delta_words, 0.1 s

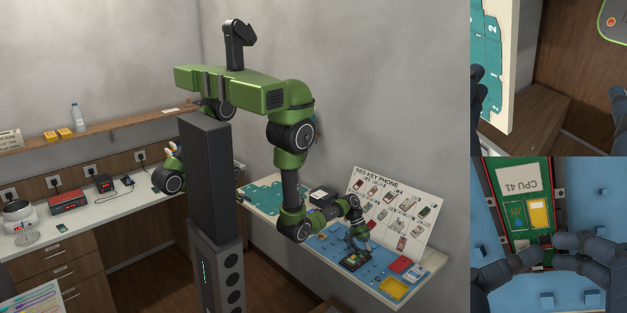R 487 1008 1127, 1 100 0, -57 0 82, 7, tips 0 -13 130, 12 12 131, -12 10 130. L -32 921 1382, 33 89 30, -66 45 -60, 126, tips 0 75 145, 12 -74 147, -12 -74 147. Base. Camera 1931, -2 41 91, 100 6 0

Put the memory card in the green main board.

R up 3 open 1t500499500i500503501m500502500 L right 0
